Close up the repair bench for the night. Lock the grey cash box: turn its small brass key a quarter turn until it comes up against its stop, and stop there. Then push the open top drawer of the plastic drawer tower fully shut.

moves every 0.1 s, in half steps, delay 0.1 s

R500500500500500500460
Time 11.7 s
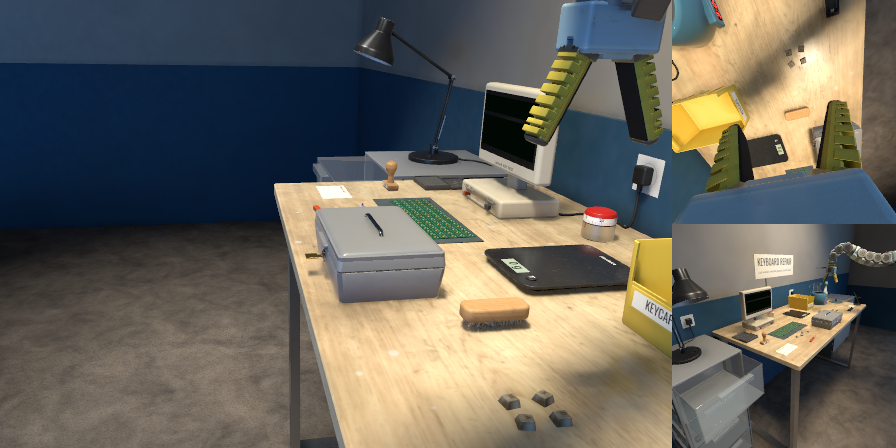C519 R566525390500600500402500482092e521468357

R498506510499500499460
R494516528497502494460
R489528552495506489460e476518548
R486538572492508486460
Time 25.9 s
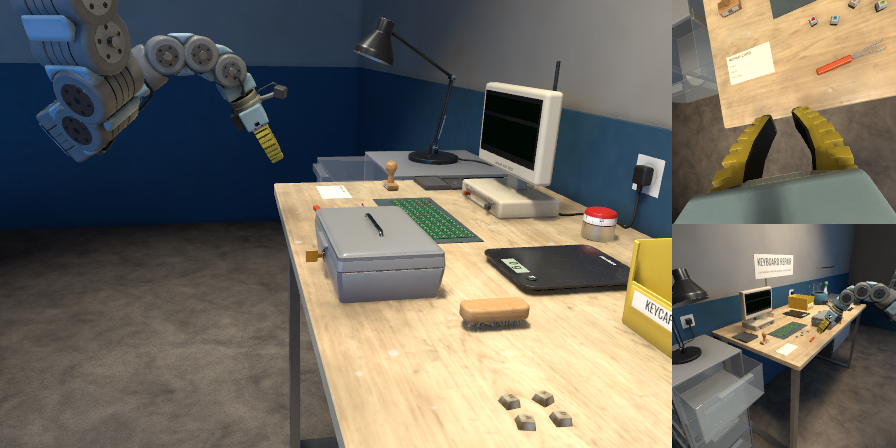C519 R464564575544587522521514403025e385527544

B570501499
B568500499
B566501500
B564501500
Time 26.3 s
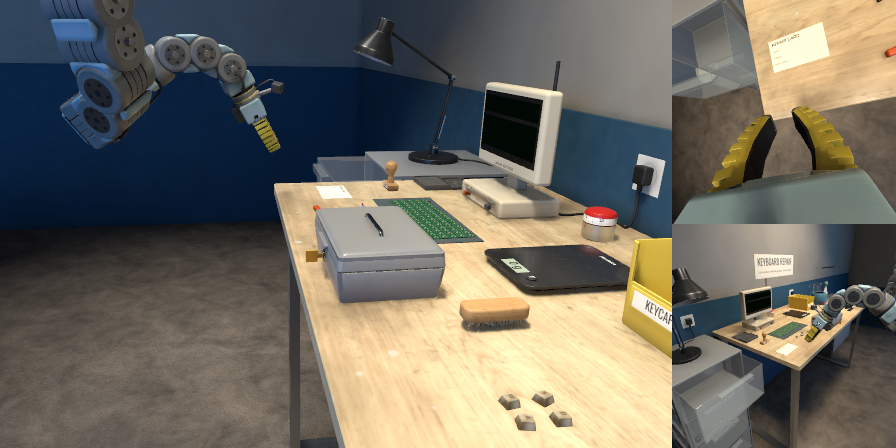C519 R459564606544587522521514403025e380527574

B562501499
B559501499
B556501500
B553501500
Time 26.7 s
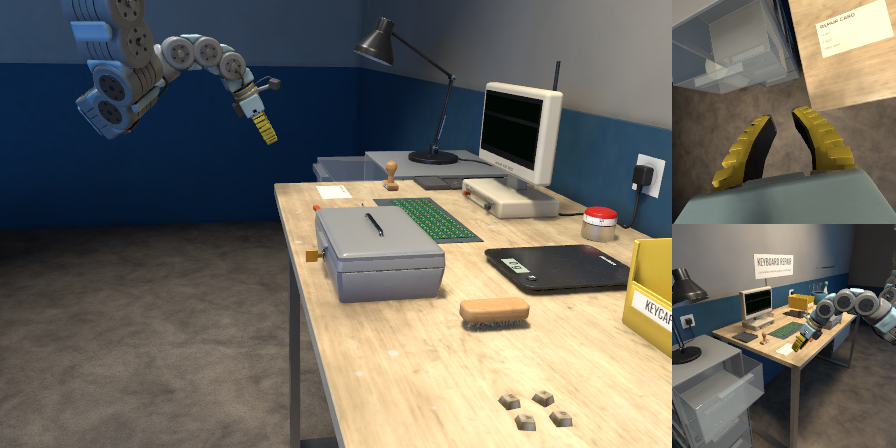C519 R454564632544587522521514403025e375527600

B550500499
B546500499
B543501500
B538501500
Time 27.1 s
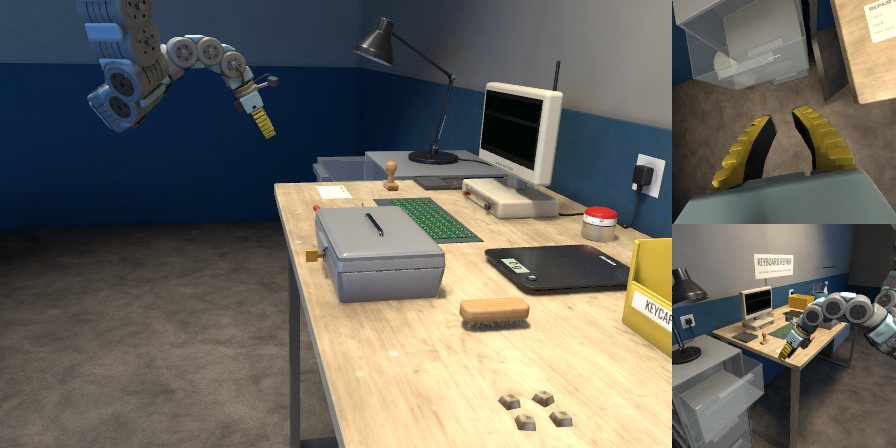C519 R451564654544587522521514403025e372527621

B534501500
B530501499
B525500499
B520500500
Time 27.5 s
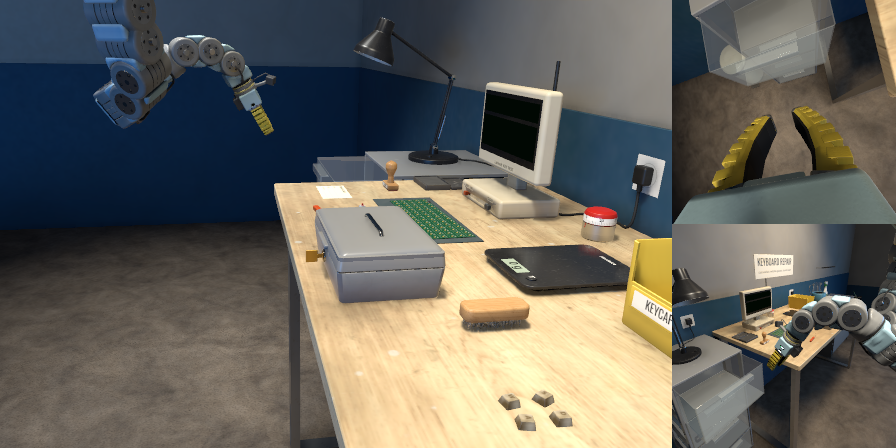C519 R448564668544587522521514403025e370527635

B516500500
B512500500
B507500500
hold
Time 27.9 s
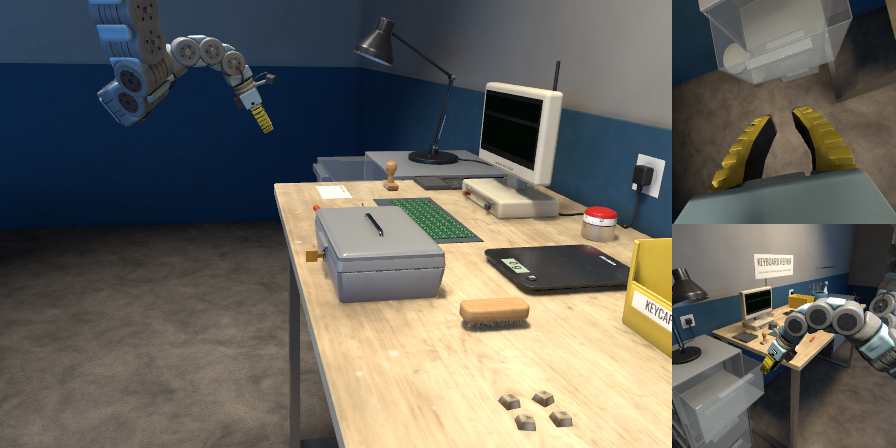C519 R447564675544587522521514403025e369527640

hold
hold
hold
R514524506500500500475e521530499
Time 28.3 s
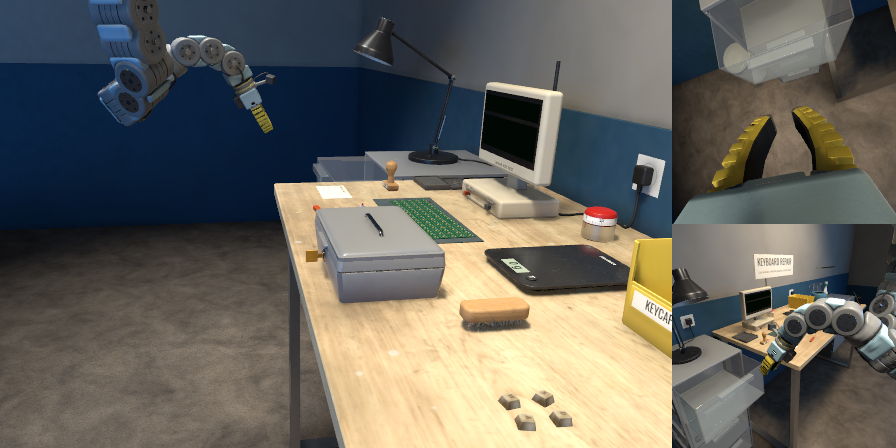C519 R447564675544587522521514403025e369527640

R528550512499500501500e541552499
R536572515e554570495
R536586521500498503500
R541592519499498504500
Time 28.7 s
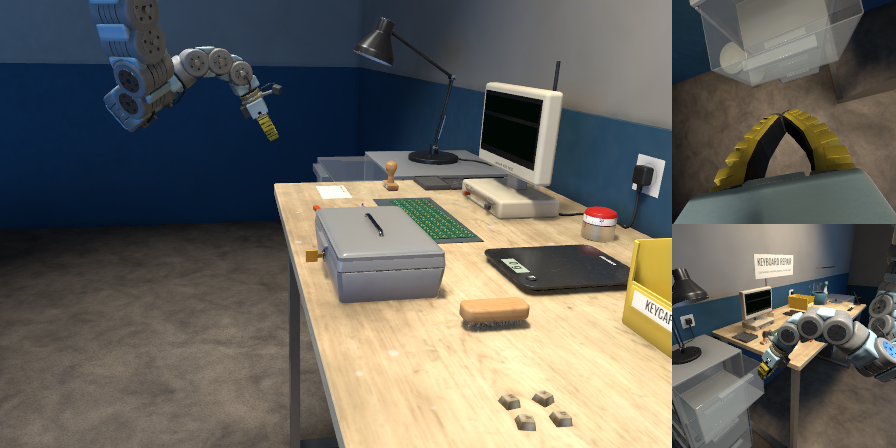C519 R452574678544588521520513403000e376537639

R543592522
R552582525503498503500
R559574521501498504500
R572552520
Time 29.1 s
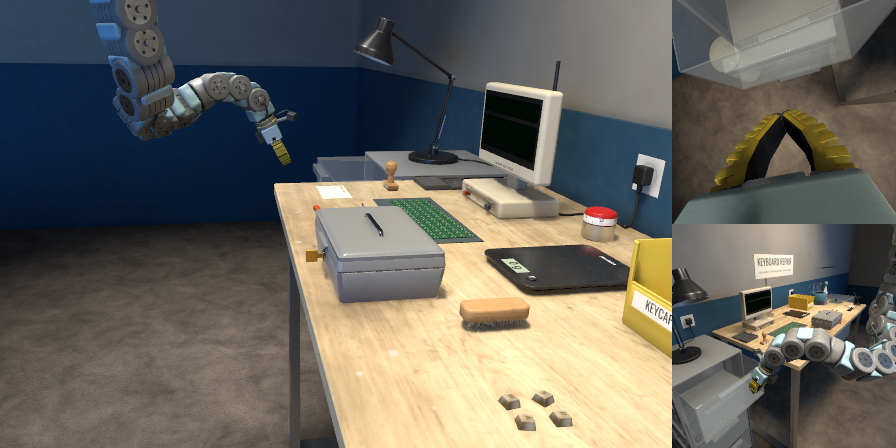C519 R464596683541589520520512403000e394550638

R577530520501498501500e586508506
R572512514e578496506
R561504511
R556502510504498499500
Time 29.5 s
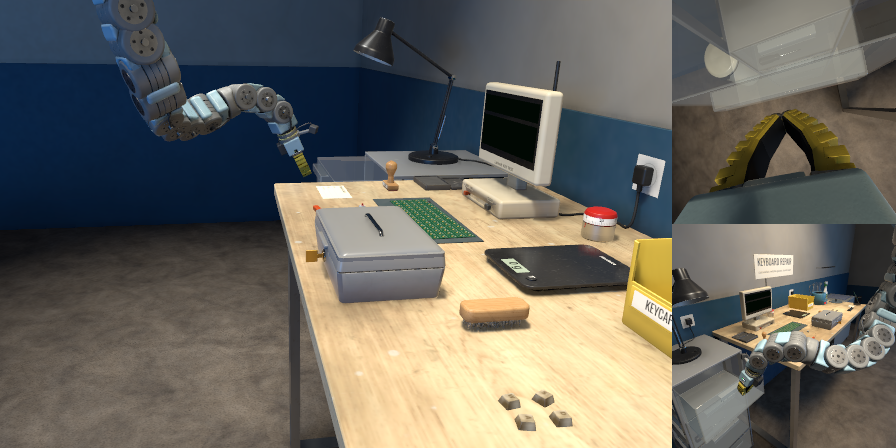C519 R480602686540590519521512403000e410550640

R566498511506500494500
R580498514506500492500
R587498516506500489500
R590498516507500490500
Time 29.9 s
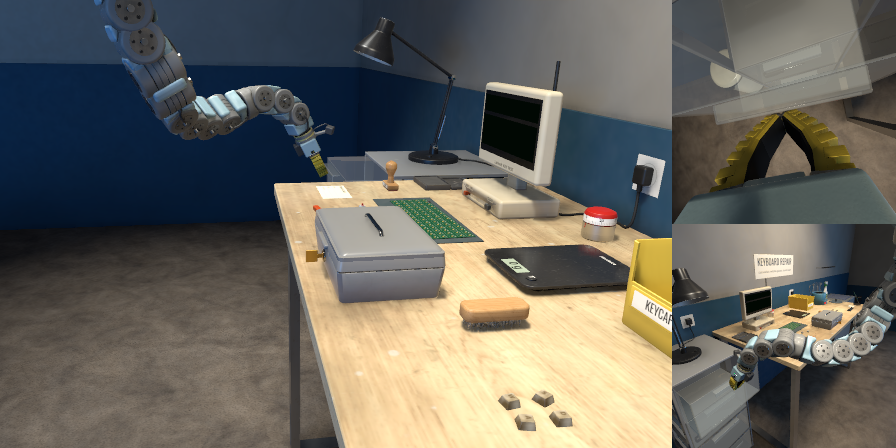C519 R495603689543588522522513403000e425550639

R590498516506500492500
R586498514506500492500
R576498513506500492500e571478487
R562500510504500493500e561476488
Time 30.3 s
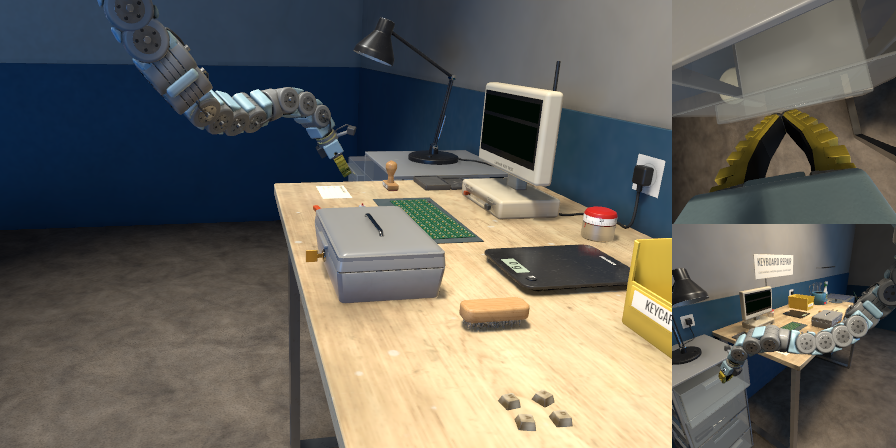C519 R514603693548584525522516404000e443547637

R551498509504500493500e548482492
R537498506
R528498503503500497500
R523498503
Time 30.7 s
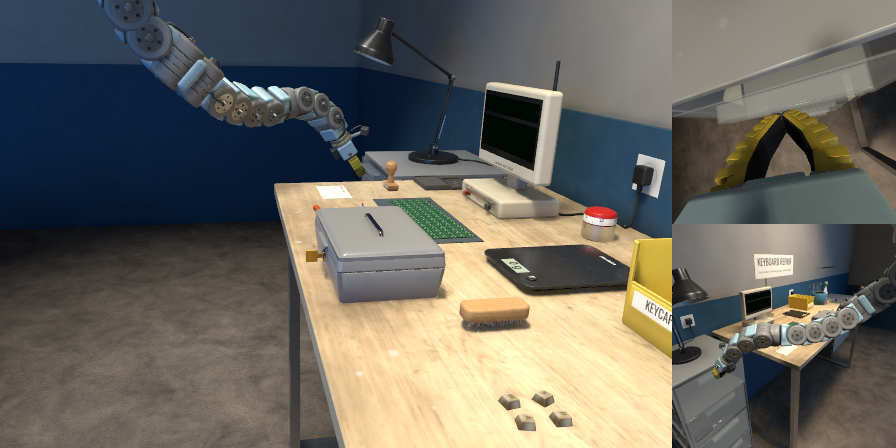C519 R524602694552582526522517404000e452543636

R511502503
R507502502
R506500500
hold
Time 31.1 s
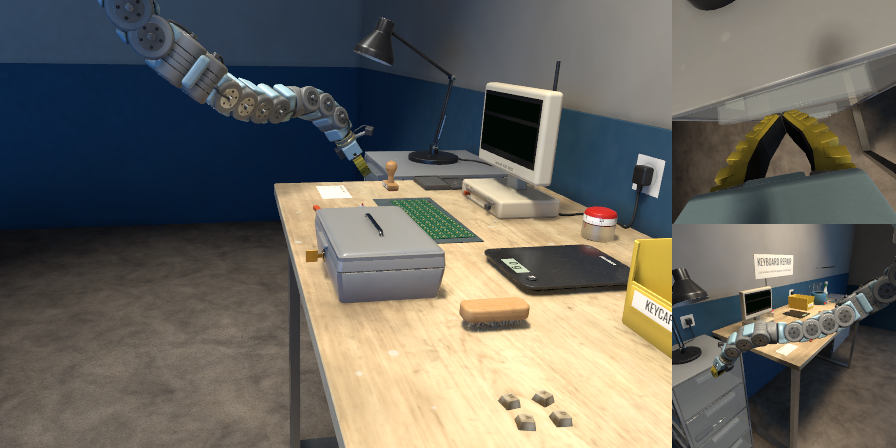C519 R526603695552581527522518404000e454542636

hold
R479488498501498499518
R449476493500498497540
R427472490500500500540
